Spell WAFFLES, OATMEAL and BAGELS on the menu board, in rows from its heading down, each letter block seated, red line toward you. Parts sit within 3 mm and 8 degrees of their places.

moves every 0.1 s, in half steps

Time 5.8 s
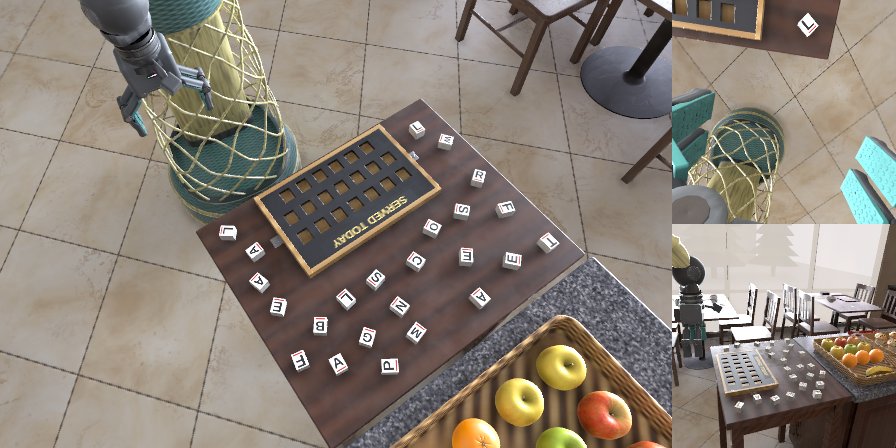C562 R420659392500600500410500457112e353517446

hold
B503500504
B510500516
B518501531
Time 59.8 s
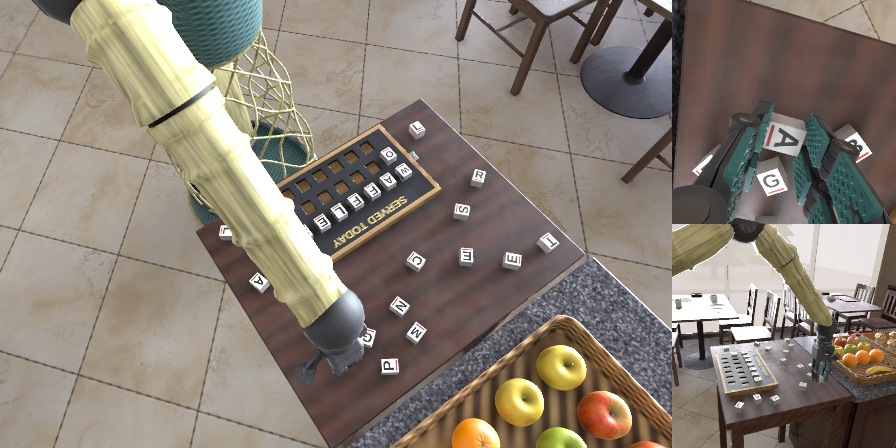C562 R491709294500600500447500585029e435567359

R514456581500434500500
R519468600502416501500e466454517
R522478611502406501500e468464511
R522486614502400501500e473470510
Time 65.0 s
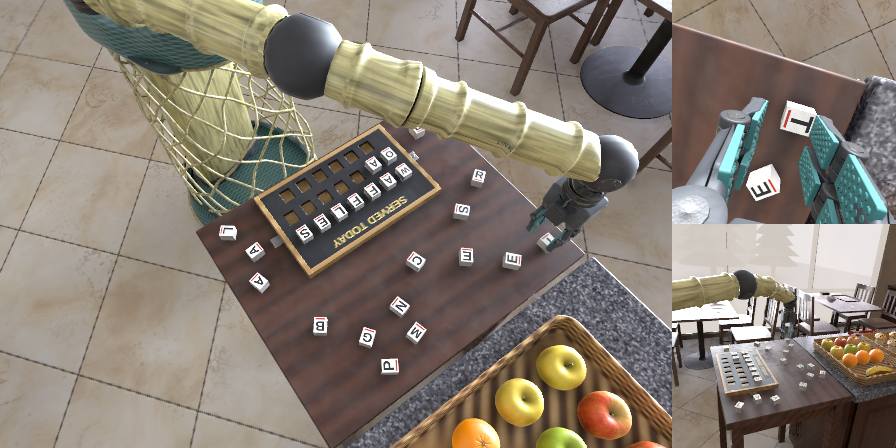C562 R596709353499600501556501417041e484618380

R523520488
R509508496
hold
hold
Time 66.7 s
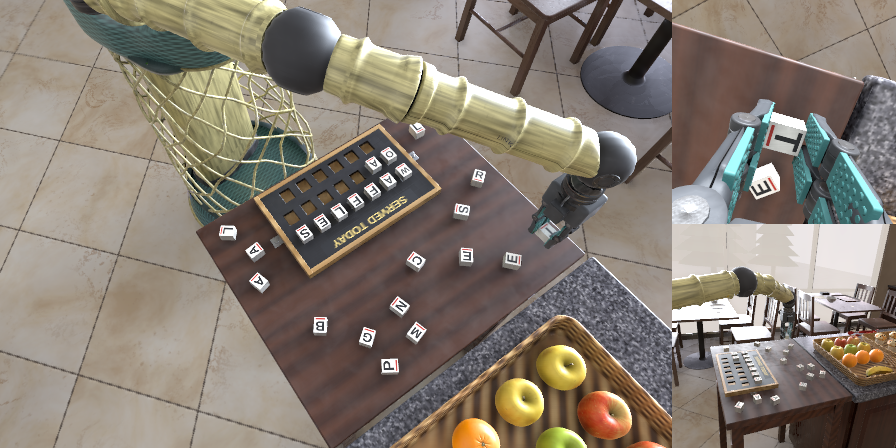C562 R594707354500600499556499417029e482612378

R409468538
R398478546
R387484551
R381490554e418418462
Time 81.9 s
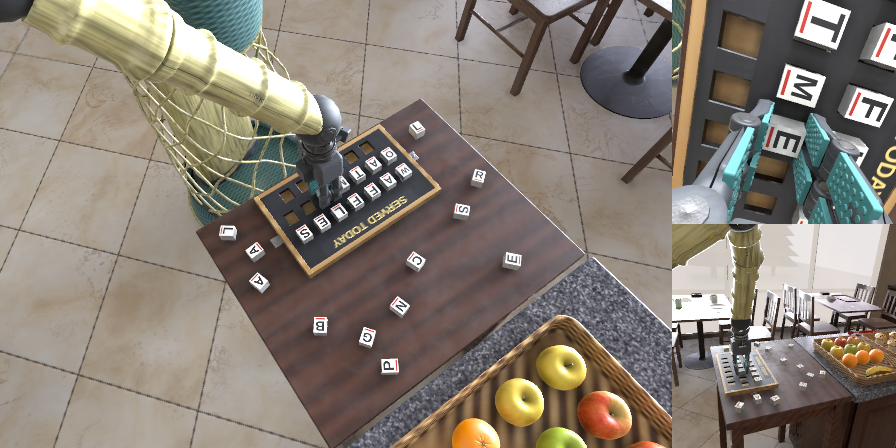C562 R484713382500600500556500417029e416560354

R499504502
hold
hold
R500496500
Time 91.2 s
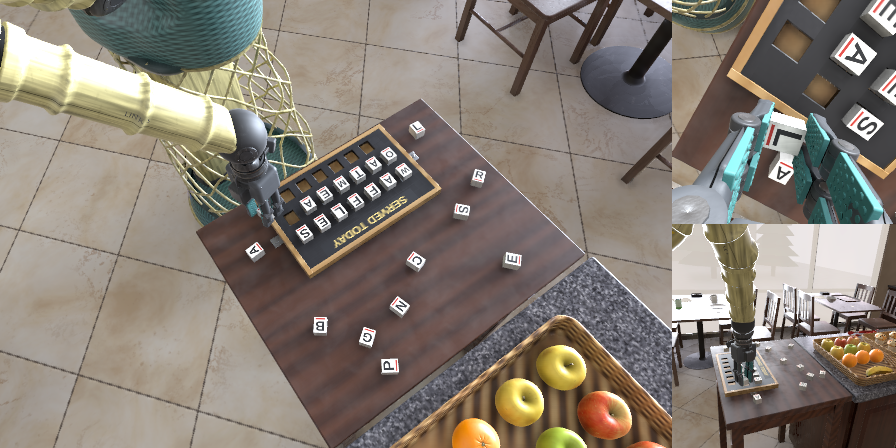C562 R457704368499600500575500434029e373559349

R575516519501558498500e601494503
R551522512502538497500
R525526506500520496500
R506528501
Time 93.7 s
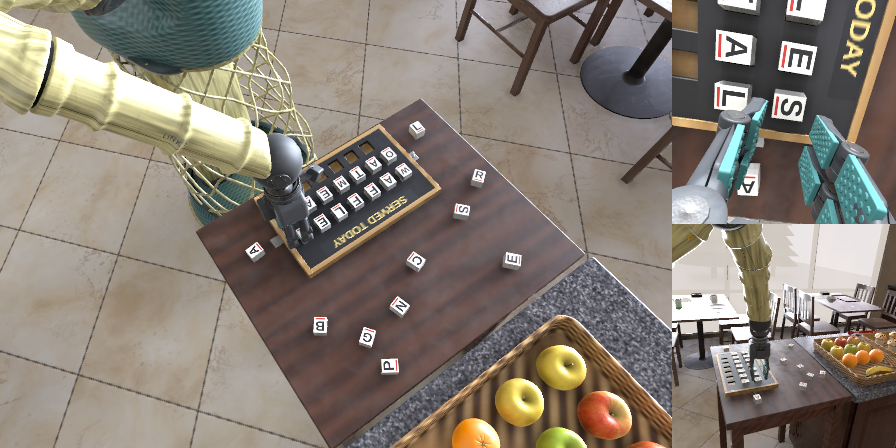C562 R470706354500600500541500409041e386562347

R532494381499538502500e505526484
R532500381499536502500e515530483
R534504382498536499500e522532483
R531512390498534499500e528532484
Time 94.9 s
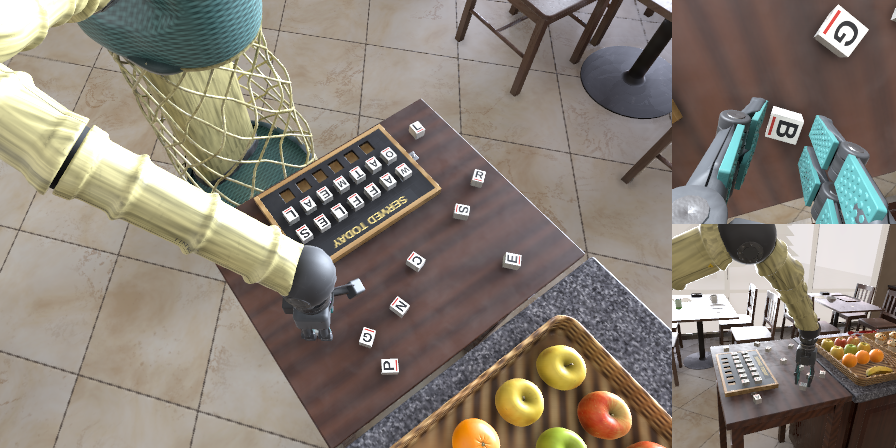C562 R482711310500600500496500400041e395577340

hold
R500512500
R502524501500502500500
R502526501
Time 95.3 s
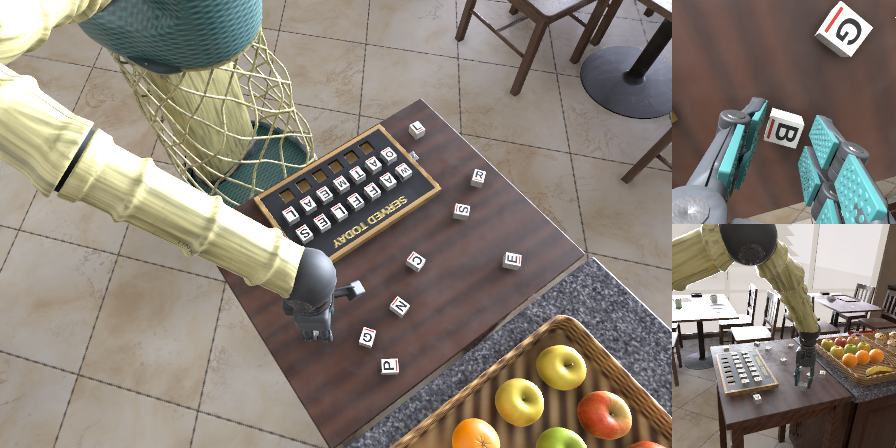C562 R482713310500600500496500400041e396578339

R501518503500500500482
hold
R501500503
hold
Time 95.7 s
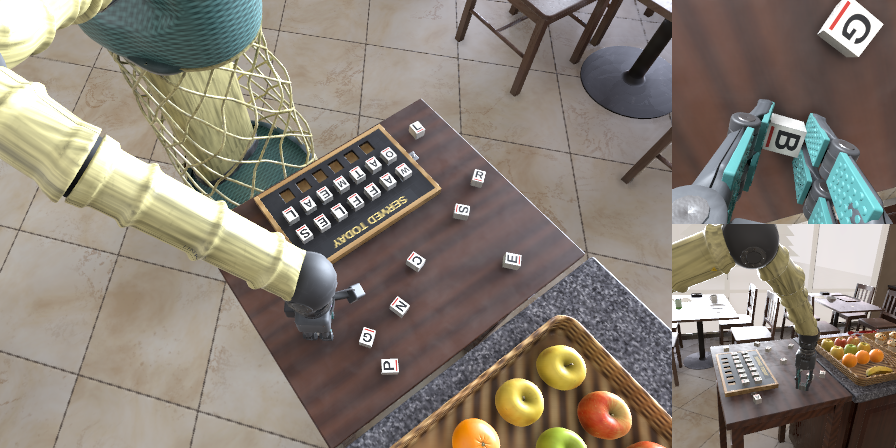C562 R482717310500600501495501400029e397579339

R502496501
R500478500500500500491
R500458504e483480509
R505446526497496501500e483470513
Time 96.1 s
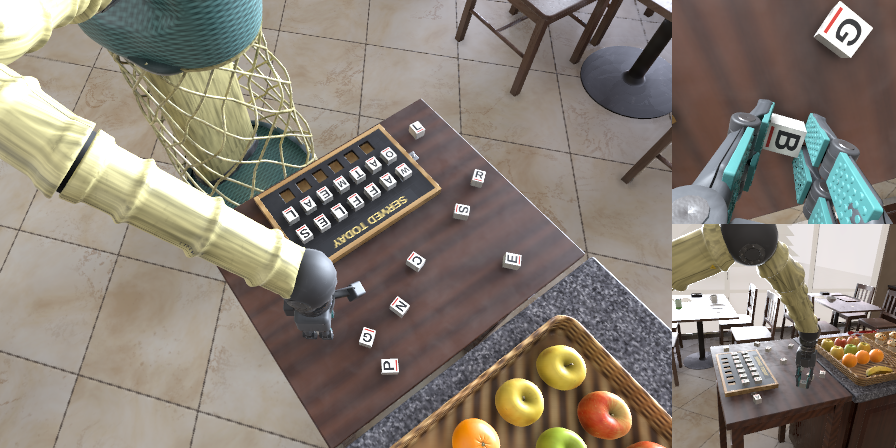C562 R482712310500600501495501400029e395577340

R513446552499492502500e491462518
R522454576500486500500e505458522
R526468595500482500500e514462523
R526480607502482501500e526466523
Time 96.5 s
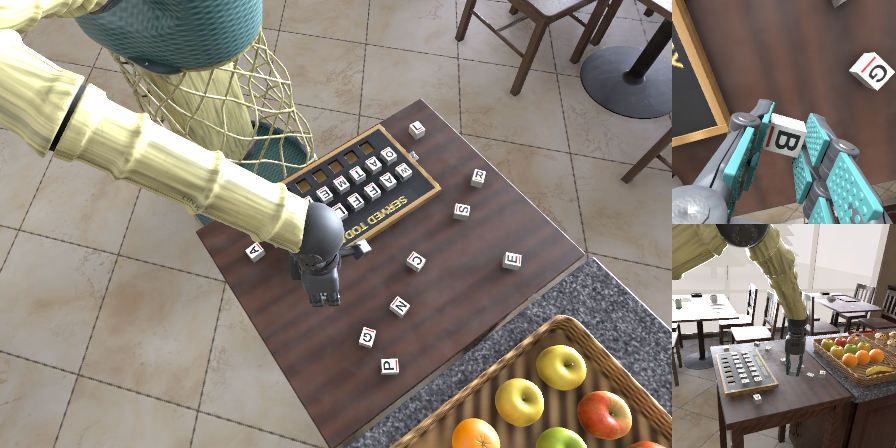C562 R486703326500600499505499400029e396568345

R528488613502482501500e535470523
R529492614502480501500e538472523
R529494614500480500500e543474526
R529496614500480500500e547476526
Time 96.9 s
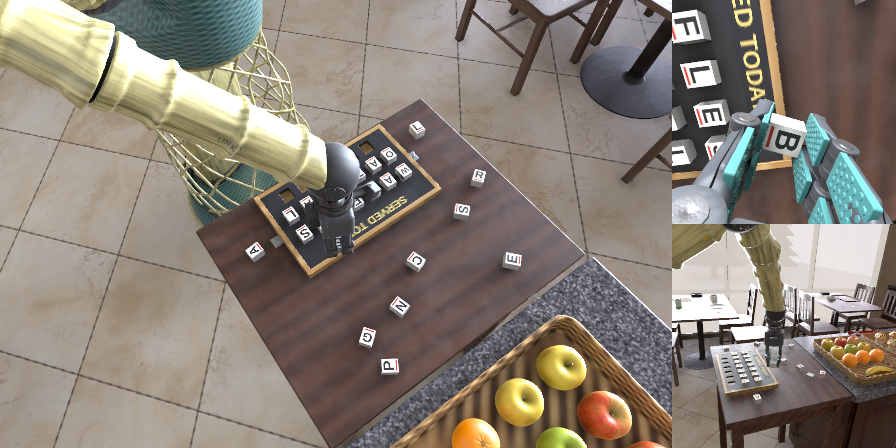C562 R492701350500600499519499402029e404561350

R529498614503480499500
R529500614503480499500
R529502614502480501500e560482532
R528504613500480500500e564486534
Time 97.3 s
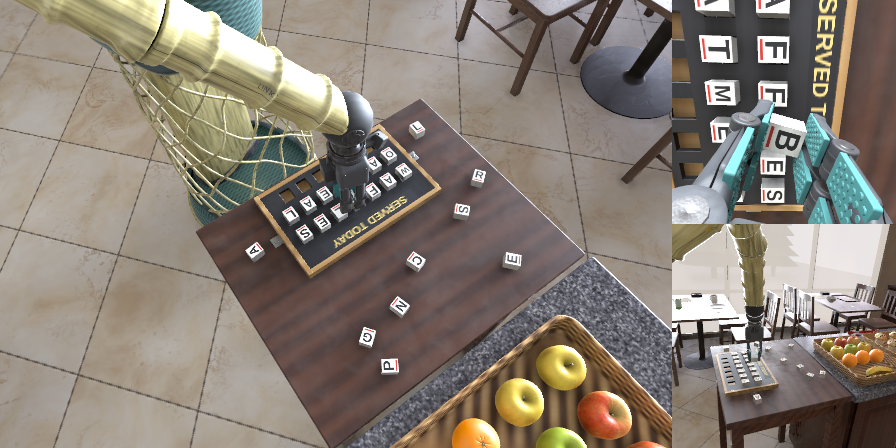C562 R498701374500600499534500406029e417556358

R529506614501480498500e566488538
R529508614503480499500e571492541
R528510613502480501500e572496543
R526514604502482501500e570500542
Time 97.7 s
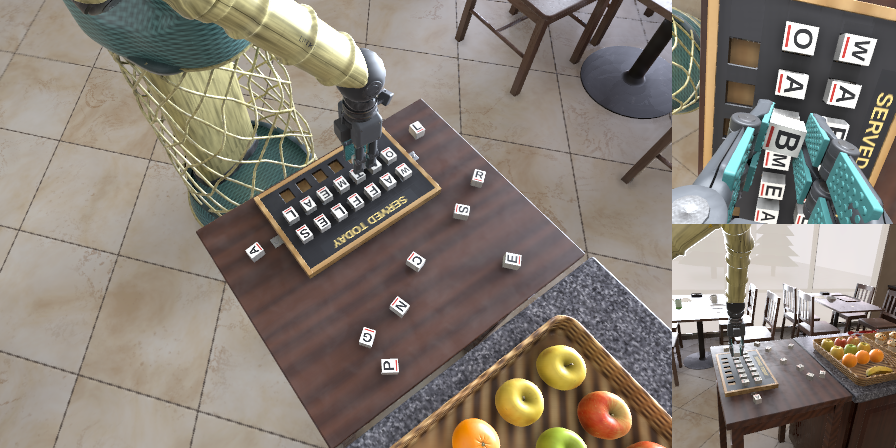C562 R504702399500600499548500412029e433553367

R522516591501484498500e563502538
R518518567501488498500e552506529
R511522544503492499500e540510522
R505526522502496501500e529514510
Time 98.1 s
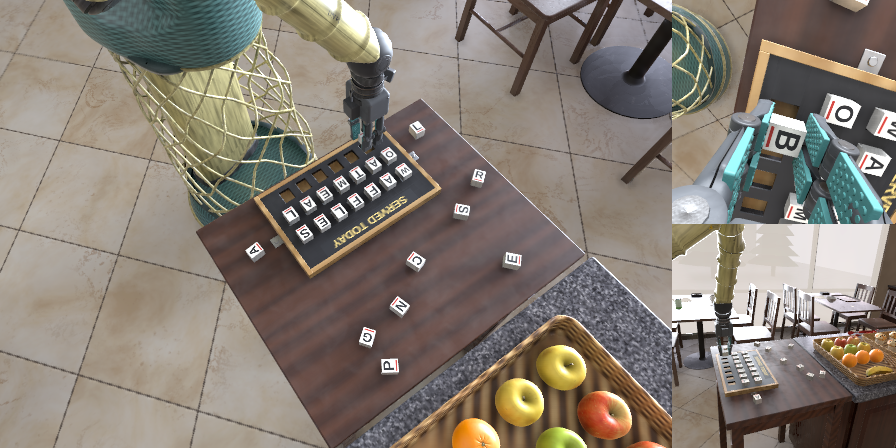C562 R508707414500600500556500417029e445554375

R501526505e521514504
R500516500e512508500
R500506500e503502499
hold
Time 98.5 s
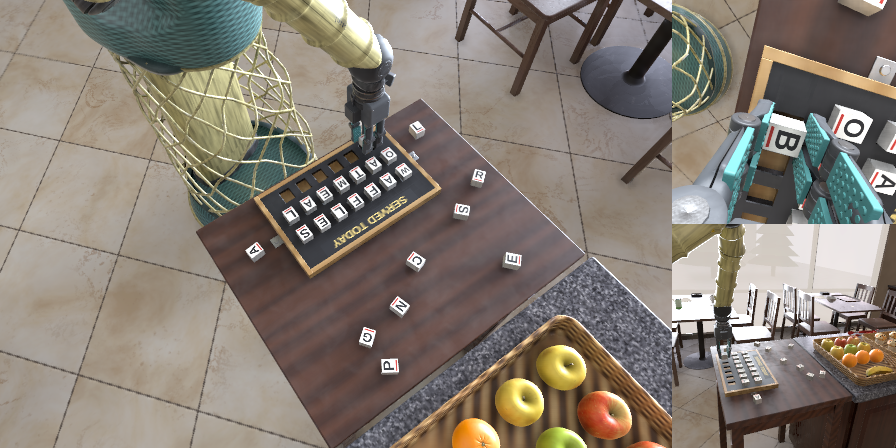C562 R508710415499600500556500417029e448556375

hold
R501510498
R501520498
R500518500
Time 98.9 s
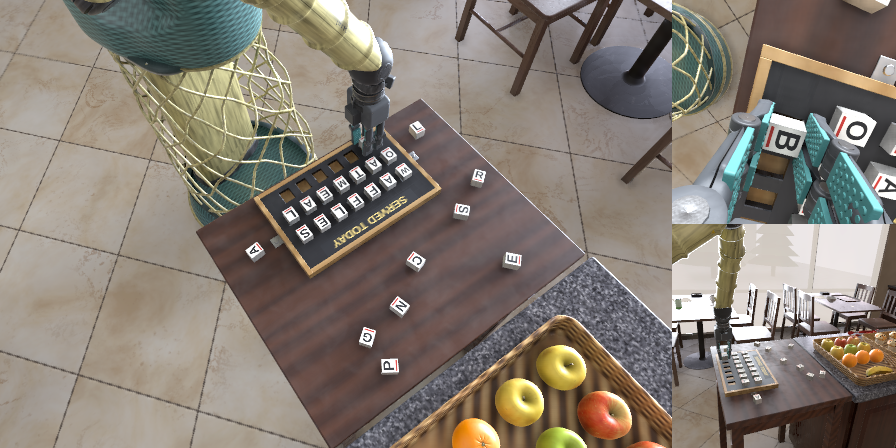C562 R508712415499600500556500417029e450558376

R500510500501500498512
hold
hold
hold
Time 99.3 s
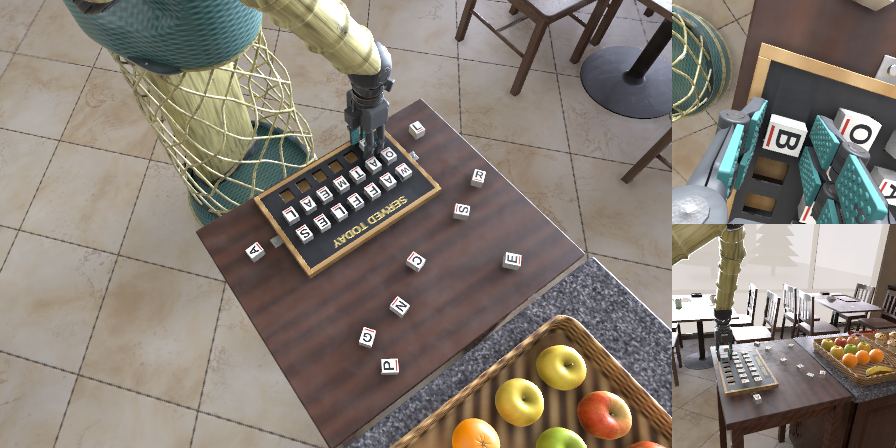C562 R508714415500600501556500417042e451558376

R502496501
R500480500
R497462498498502499500
R481464481498512499500e462474493
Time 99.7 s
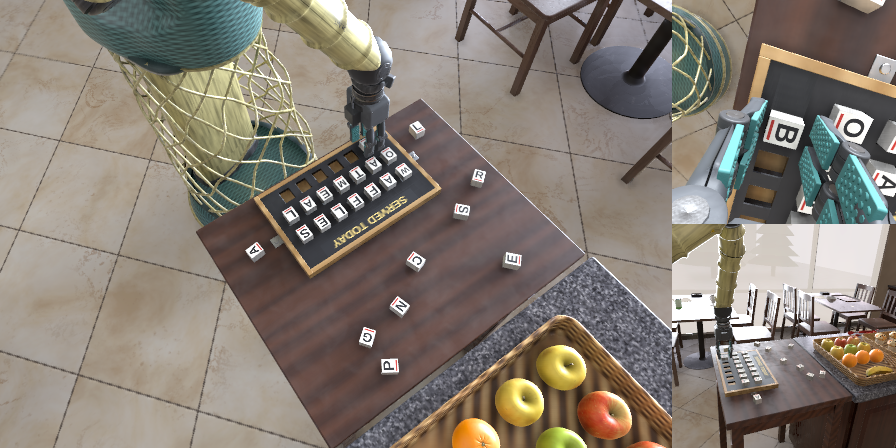C562 R508711415500600500556500417042e448555376

R462476463499526502500e452478483
R443482440502540501500
R429484424500550500500
R420486416500556500500e422468483
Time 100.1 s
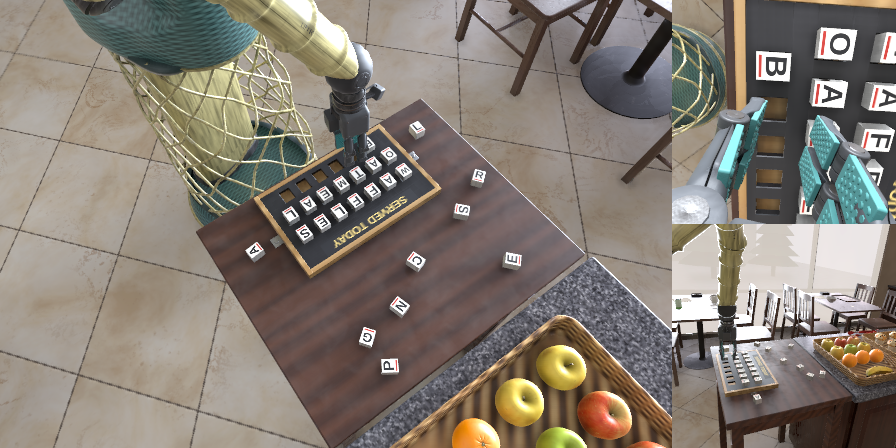C562 R497705402500600500531500405042e435549372

R415490413500558500500e417474478
R412494409499560502500e420476482
R413498408499560502500
R416500412499560502500
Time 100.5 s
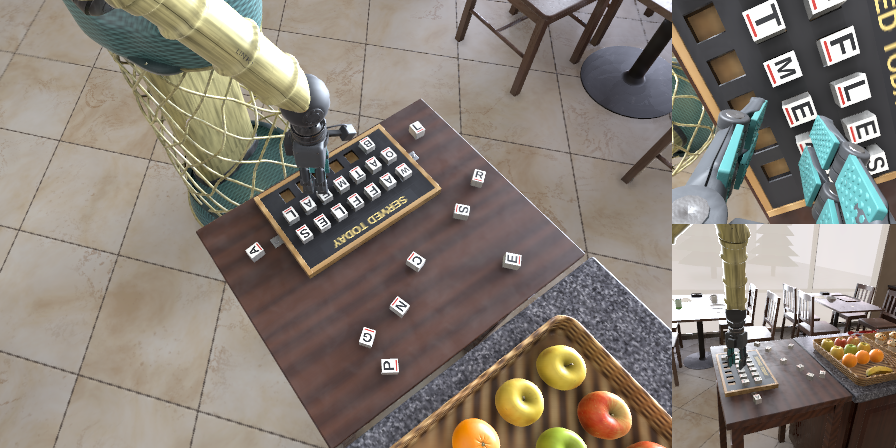C562 R478704383501600500487501401041e417544368

R416502412499558502500e433486490
R416504412499558502500e435492488
R415508409499560502500e441494490
R421514415499556502500e454498491
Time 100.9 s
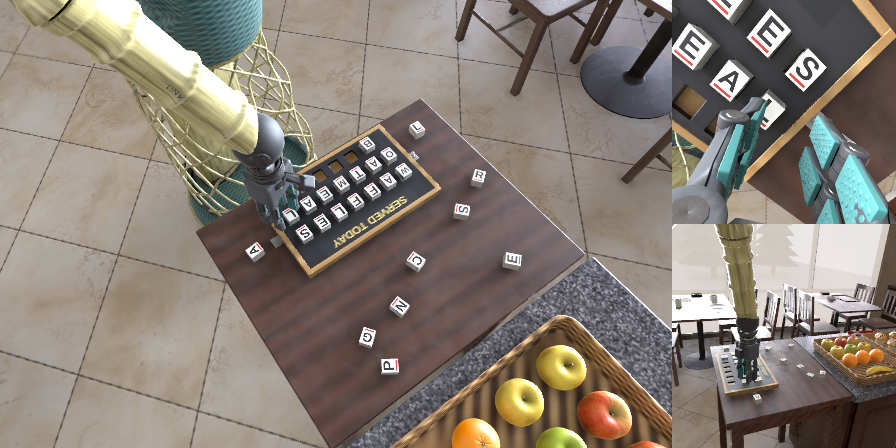C562 R460705364501600501445501416042e401542365

R431518425497548501500e467504489
R449526446497536501500e490508489
R466528463499524502500e510510492
R484518481e515506498
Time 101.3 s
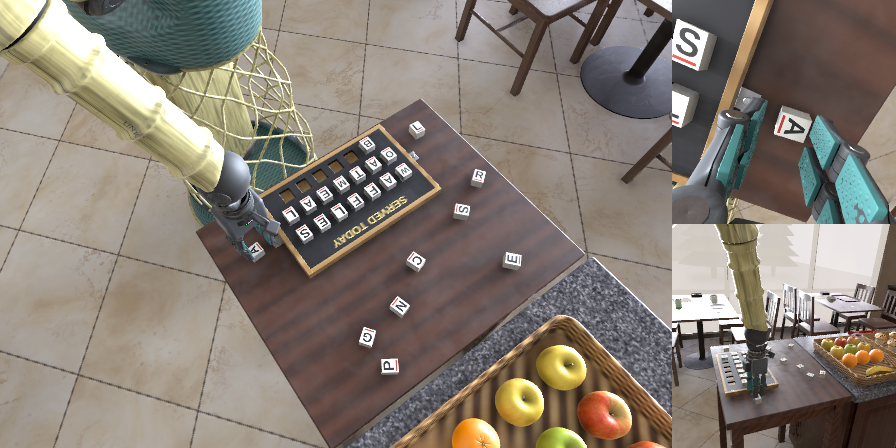C562 R448710351501600501424501435042e396544362

Re511500502
hold
hold
hold
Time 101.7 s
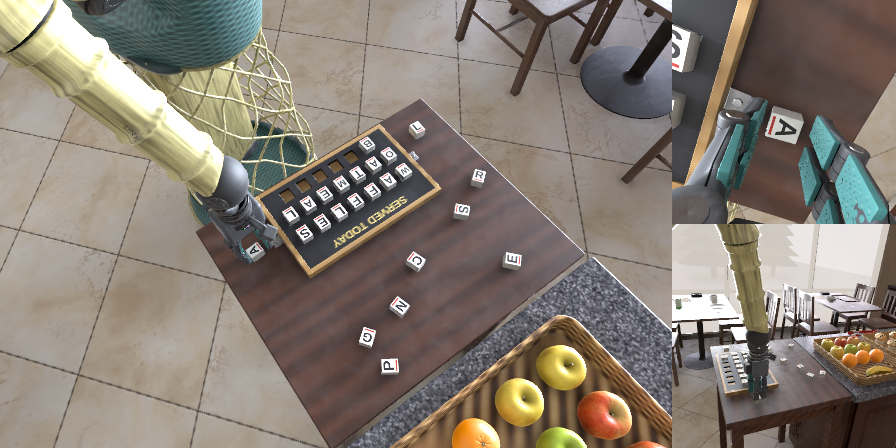C562 R448711351500600500424500436042e397544362

R500502500
R500508500500502500500
R502522501
R502528501e530516493
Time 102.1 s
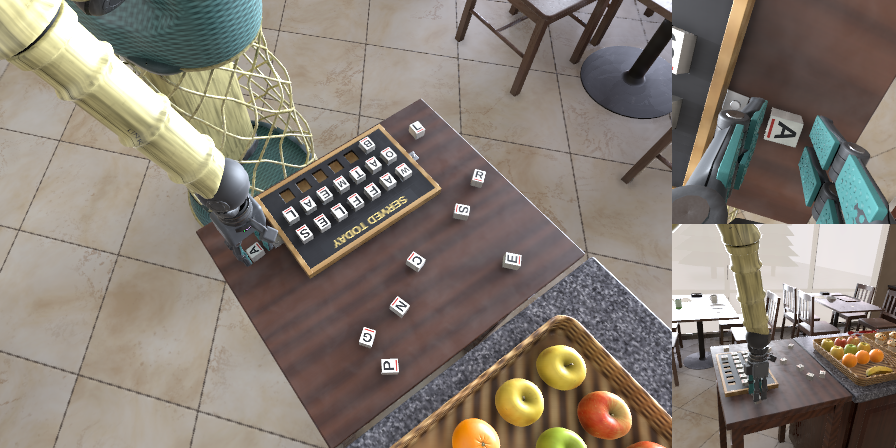C562 R448712350500600500423500436041e400546361

R502524501e522512495
R500512500500500500481e511506497
Re505502499
Re502498501
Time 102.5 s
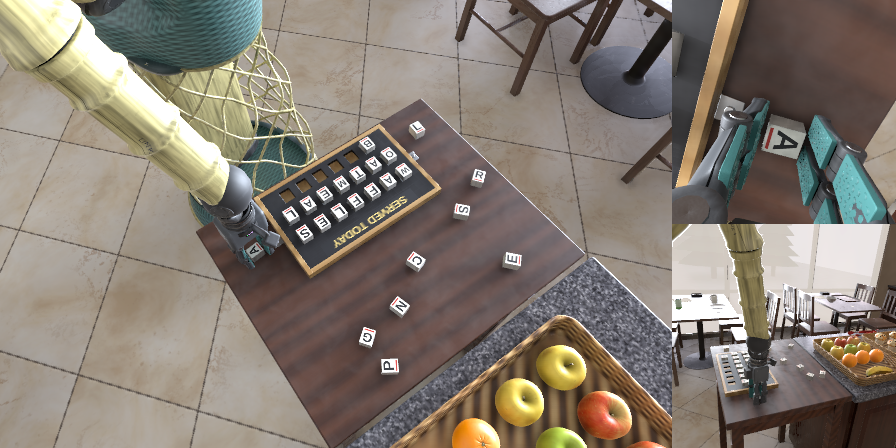C562 R448717350500600500423500436038e403548360

Re500500500
hold
R499498502500500500491
R499488502
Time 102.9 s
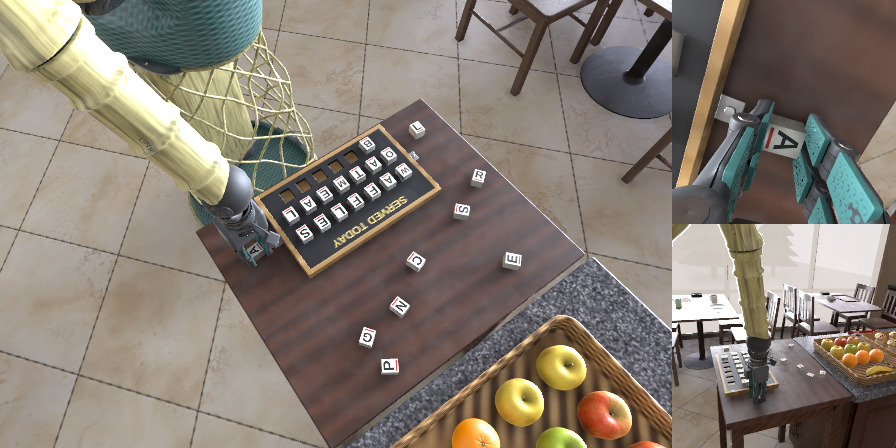C562 R448717350500600500423500436029e403547360

R501468503e470484507
R511452513500492500500e461476514
R526446530500478500500e470474519
R548450552499462502500e490478520
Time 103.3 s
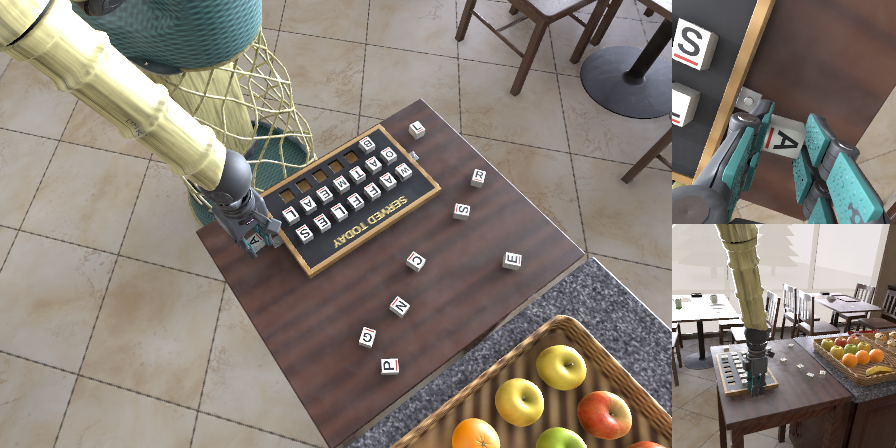C562 R450708353500600500428500430029e397543363

R568462574499448502500e514488515
R582476589500436500500e536496510
R585486596501432498500e551506505
R584494597503430499500e559512503
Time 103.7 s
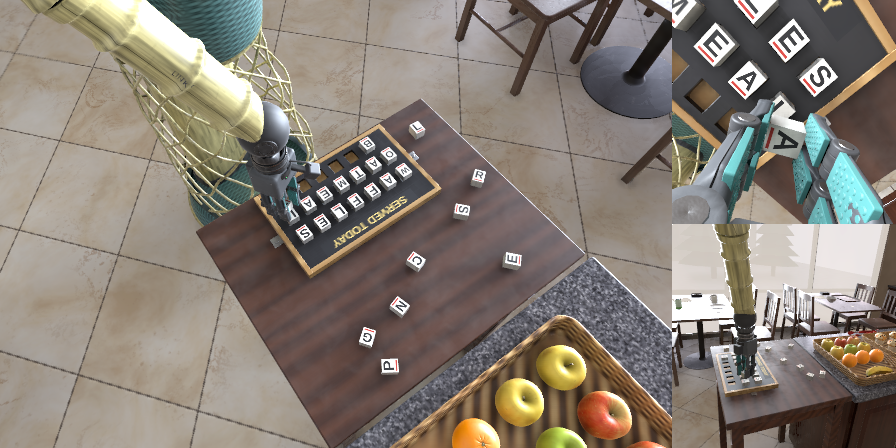C562 R464702369499600499459499409029e405541367

R585500598503430499500e569520502
R588504598503430499500e573526502
R588506598501430498500e579528505
R583510595501430498500e580532506
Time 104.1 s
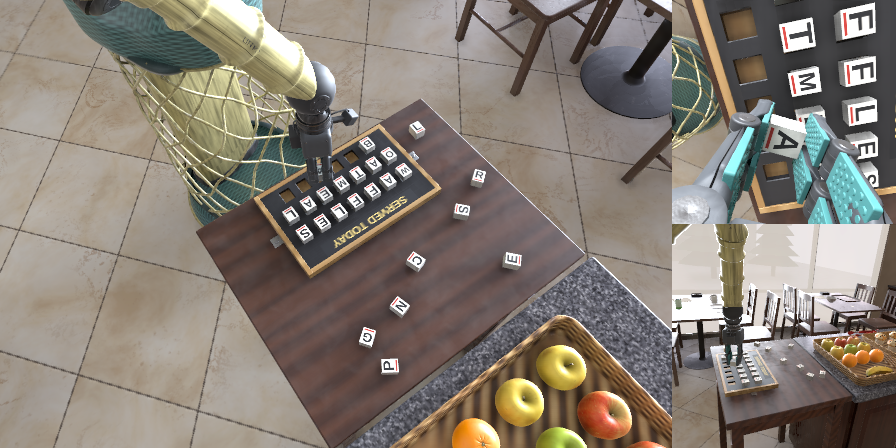C562 R485702392499600499518499402029e422545369

R577514586501438498500e576534509
R564520569503450499500
R544524550503464499500
R526526527501478498500
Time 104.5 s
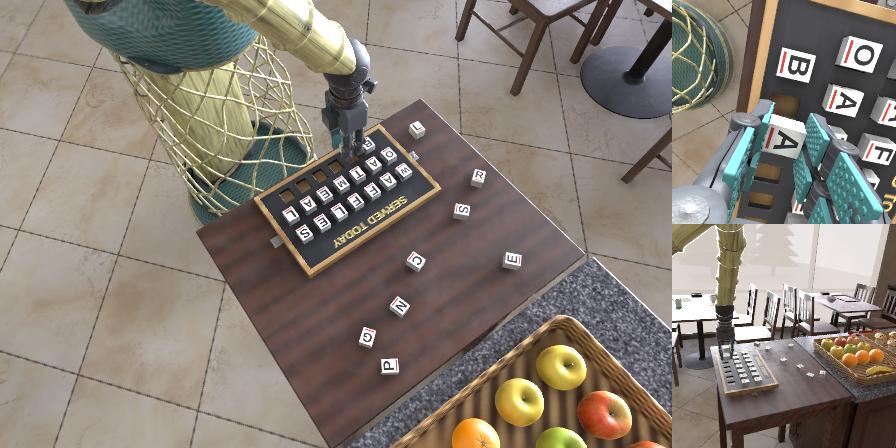C562 R498706407499600500553500415029e437552371

R509528512
R502522504
R500510500
hold
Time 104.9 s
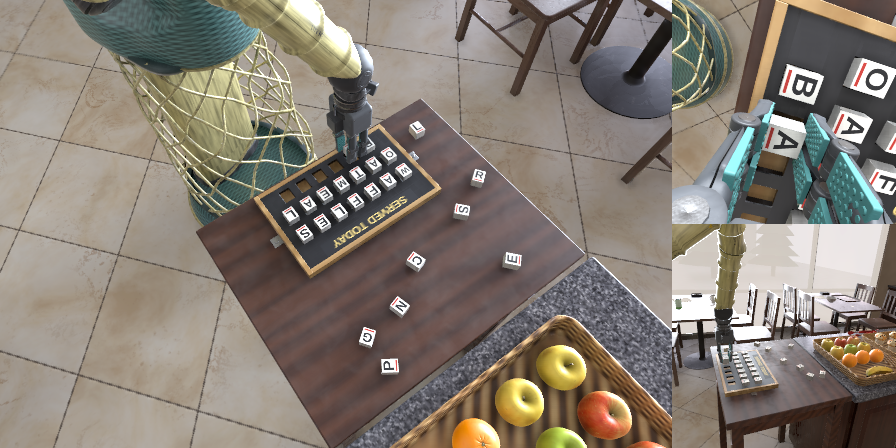C562 R499710409500600500556500417029e441554373

hold
R500500500
R500508500
R502518501
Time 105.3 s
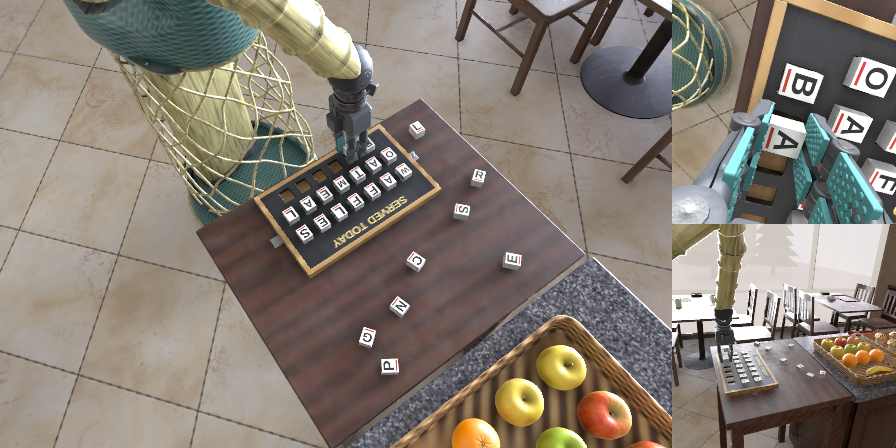C562 R499711409500600500556500417029e442554373

R502520501
R502514501e508512495
R500506500500500500511e501508494
hold
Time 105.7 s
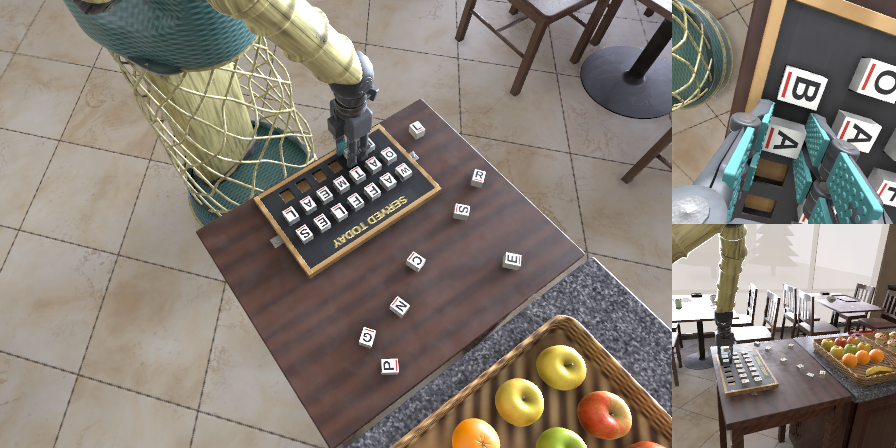C562 R499714409500600500556500417032e444556372

hold
hold
R501490503
R499470502
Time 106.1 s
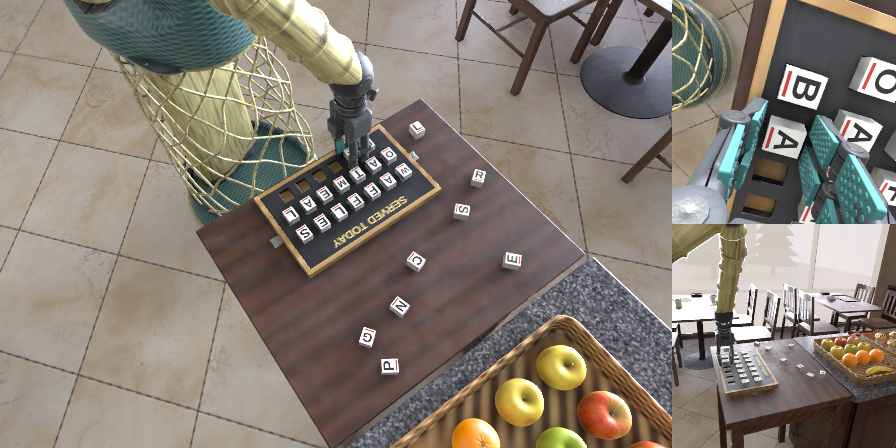C562 R499714409500600500556500417041e444556372

R499462486500504500500
R502468459500510500500
R503480429500518500500e448504462
R506484401500524500500e439512454
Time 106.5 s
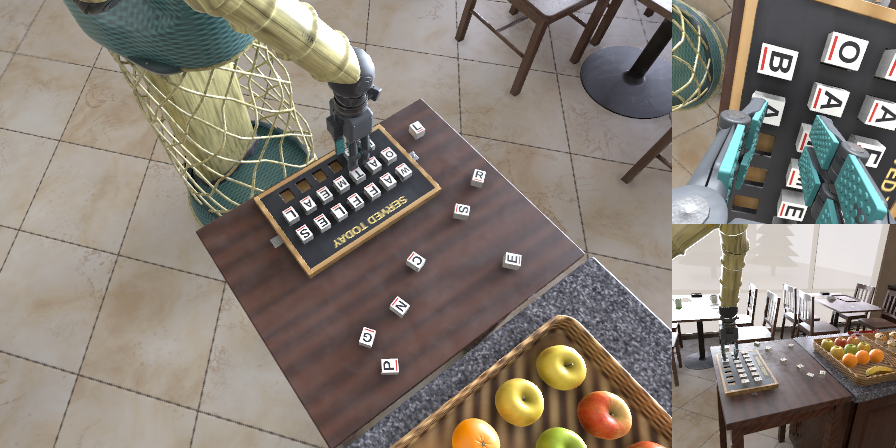C562 R500707401500600500550500413041e434554368

R505486384500530500500e437516453
R505486379500532500500e442518458
R506490375500532500500e448520462
R507494373498532499500e456524464
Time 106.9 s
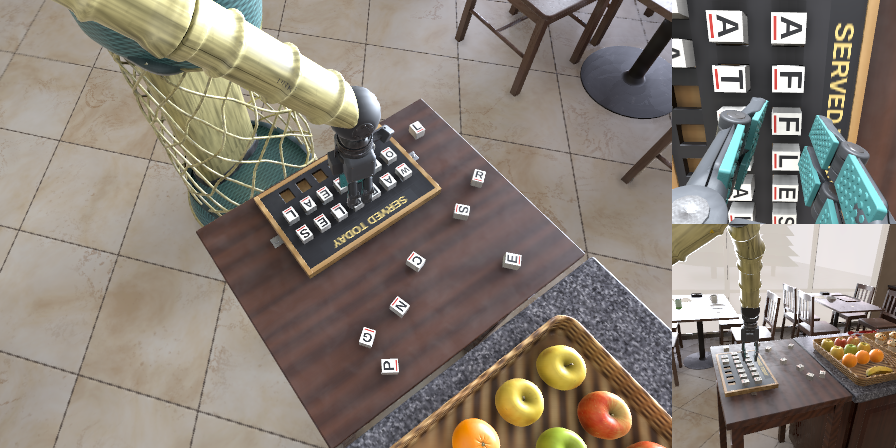C562 R501704374500600501529501404041e421558358

R507496373497532501500e465524469
R508498374498534499500e474526473
R506502375498534499500e481530474
R507504373499534502500e485534475
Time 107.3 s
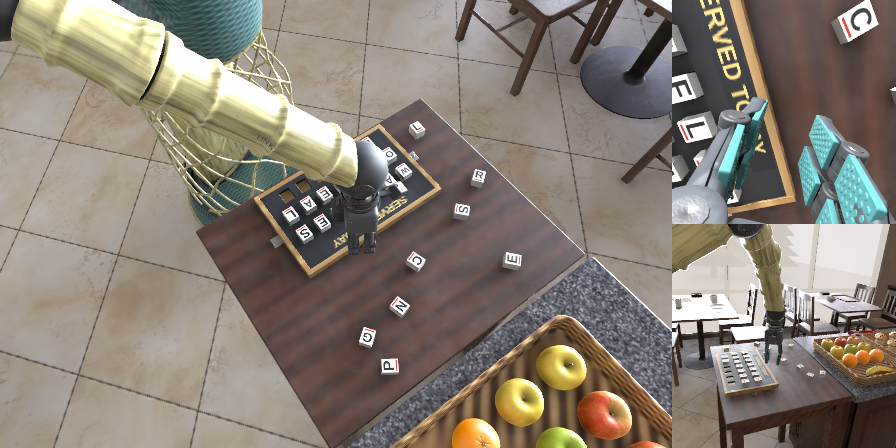C562 R502704350500600501507501400041e414565351

R506506375499532502500e493536477
R507508373498532499500e499538478
R508512379498532499500e504540479
R505516391497528501500e510544480
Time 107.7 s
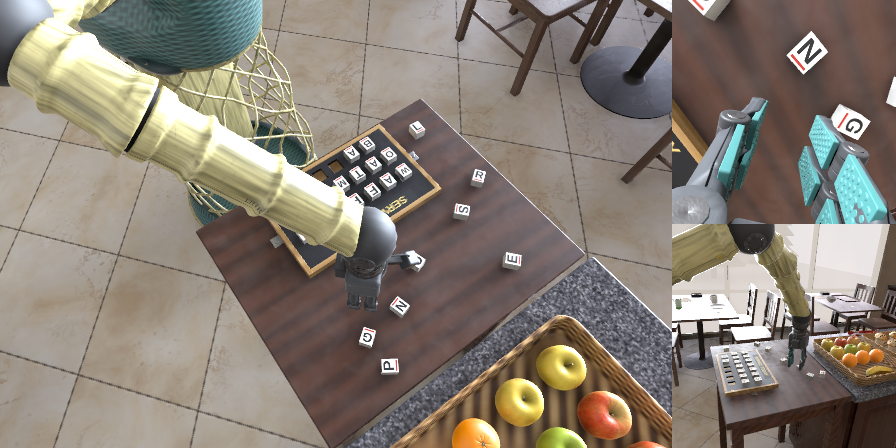C562 R504705322500600501482501402041e413574345

R504522412497522501500
R504530439498516499500
R505524465498510499500
R503512488
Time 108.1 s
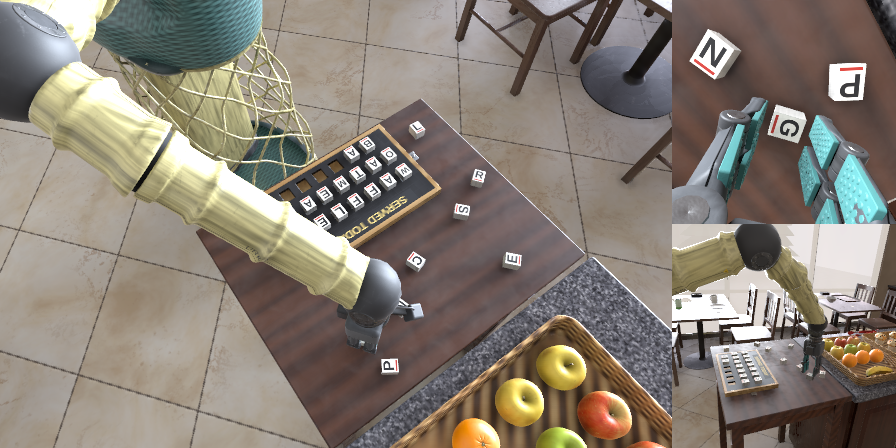C562 R504711304500600501467501406041e416582342

hold
hold
R501498503498500499500
hold
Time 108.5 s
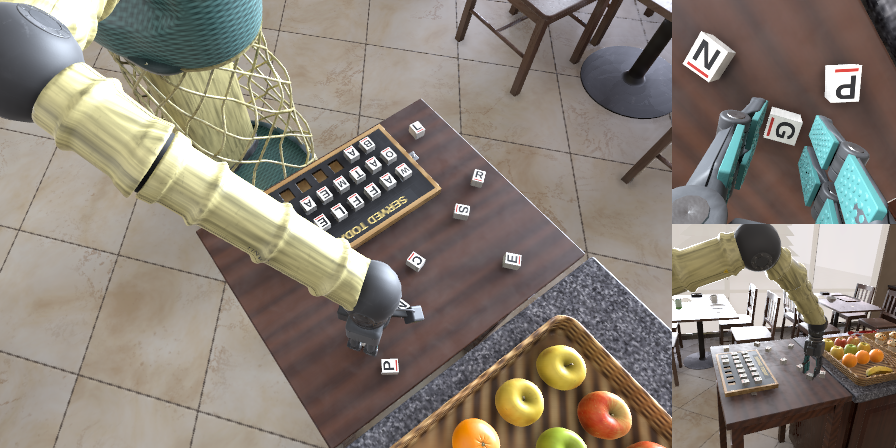C562 R505712304500600500467500406041e416582342

hold
R501512503
R501522505
R501524503
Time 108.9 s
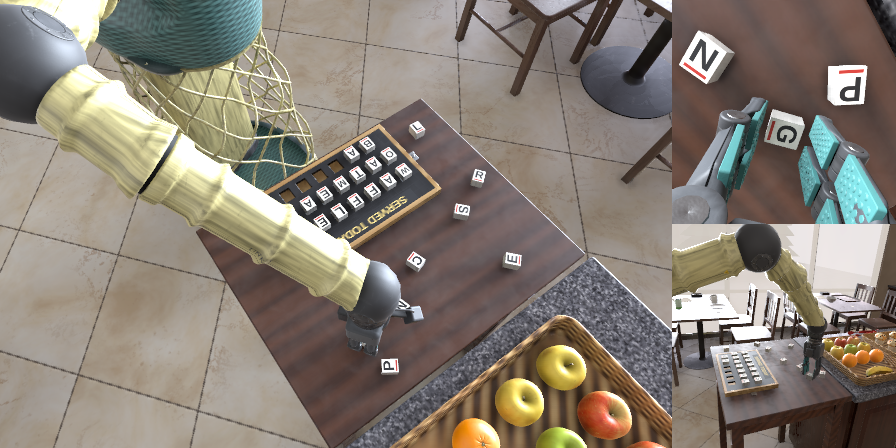C562 R505714305500600500467500406041e417583342

R500516500500500500482
R499508502
hold
hold
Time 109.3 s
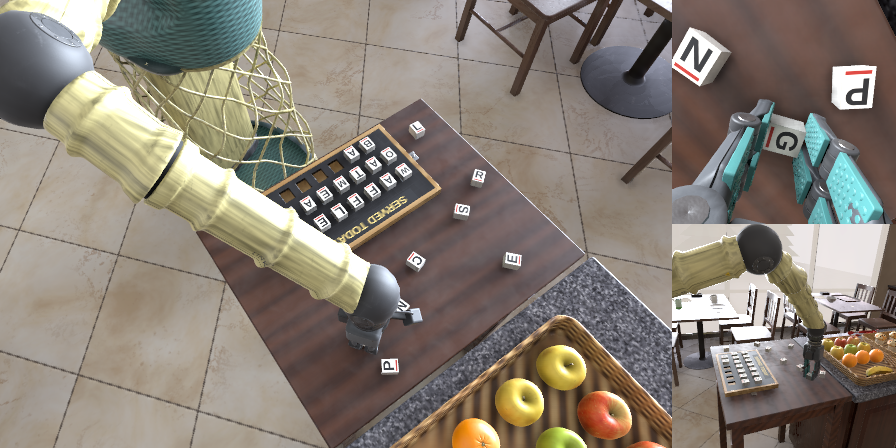C562 R505716305500600500467500406029e418584342

R502496501
R500478500500500500491
R500460504
R495446527500494500500e479464508
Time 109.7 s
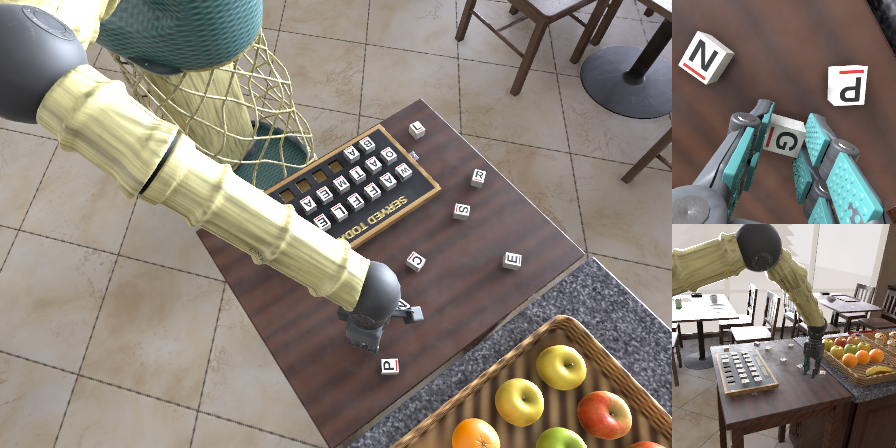C562 R505714304500600500467500406029e416582342

R493446554499486502500e474456512
R490456583499478502500
R487468602502472501500
R484480615502468501500
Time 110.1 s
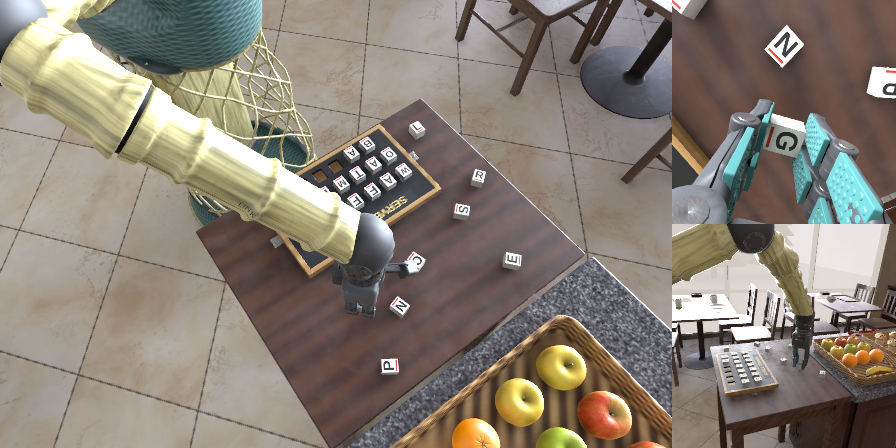C562 R502703321500600499481500402029e411571346

R484486619502468501500e488460521
R482492622502468501500e493464519
R483494621502468501500e499466521
R483498621502466501500e508470521
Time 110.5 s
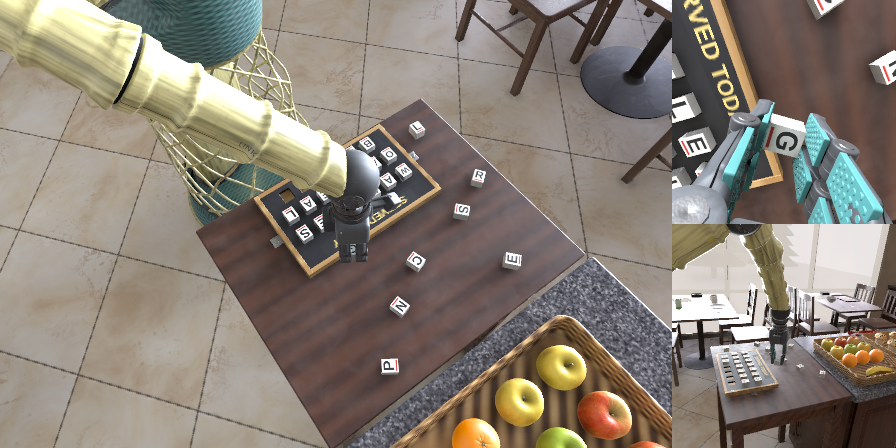C562 R498701347500600499506499400029e410562351

R486500620502466501500e514474523
R482504622502468501500e520474524
R483506621500468500500e527476525
R483508621500466500500
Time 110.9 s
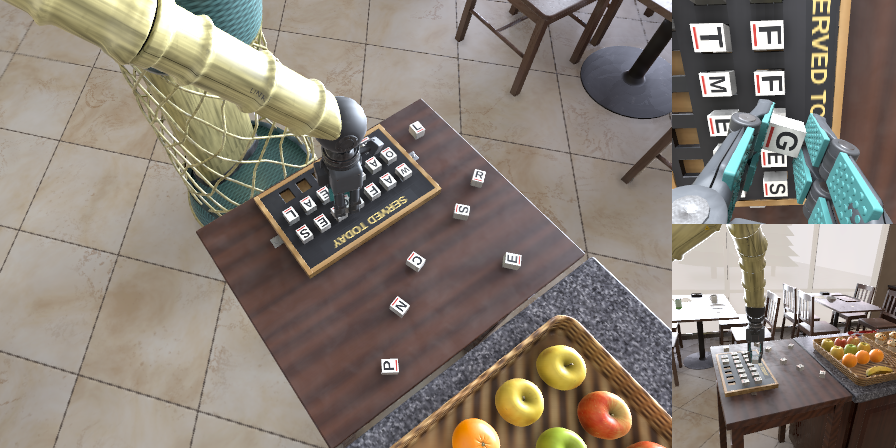C562 R495701369500600499527499404029e415555357

R484510619502468501500
R486512608502470501500
R488516598502474501500e546492528
R490520574502480501500
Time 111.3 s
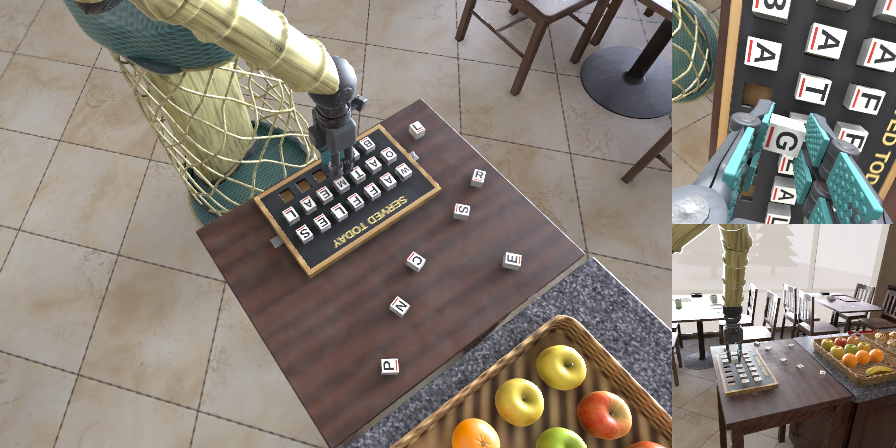C562 R491704396500600499551499414029e425551365

R493524547503486499500
R497526524
R500526507
R500516500
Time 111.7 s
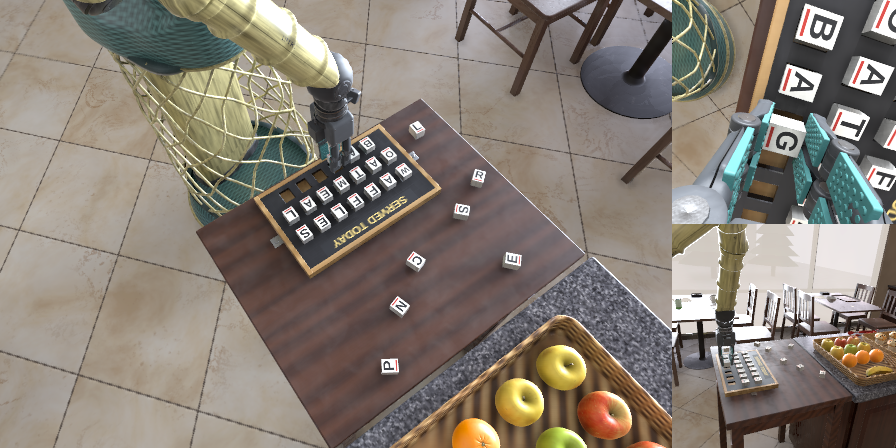C562 R490709403500600500556500417029e432553368

R500506500
hold
hold
R502510501
